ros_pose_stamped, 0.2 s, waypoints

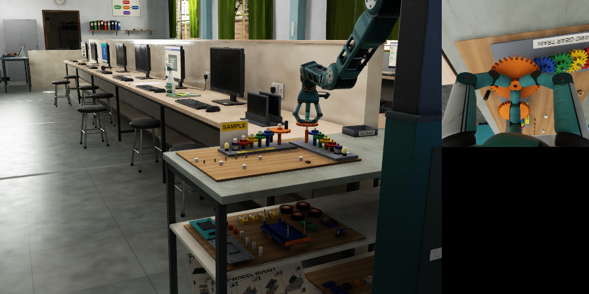R 638 -122 878, -1 3 -100, -82 57 3, 16, tips 0 -17 135, 14 8 135, -14 8 136. Base. Camera -960 968 1241, 89 -38 -24, -40 -92 0
pose: {position: {x: 0.6378, y: -0.1224, z: 0.8784}, orientation: {x: -0.461, y: 0.887, z: 0.015, w: 0.001}}
gripper: {position: 0.0164}
thumb: {thumb_x: 0.0000, thumb_y: -0.0170, thumb_z: 0.1348}
index: {index_x: 0.0143, index_y: 0.0083, index_z: 0.1353}
middle: {middle_x: -0.0138, middle_y: 0.0080, middle_z: 0.1356}
base: {forward: 0.0000, left: 0.0000, turn_left: 0.000}

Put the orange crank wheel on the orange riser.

pose: {position: {x: 0.6379, y: -0.1224, z: 0.8723}, orientation: {x: -0.461, y: 0.887, z: 0.014, w: 0.001}}
gripper: {position: 0.0016}
thumb: {thumb_x: 0.0000, thumb_y: -0.0127, thumb_z: 0.1322}
index: {index_x: 0.0066, index_y: 0.0034, index_z: 0.1304}
middle: {middle_x: -0.0056, middle_y: 0.0034, middle_z: 0.1306}
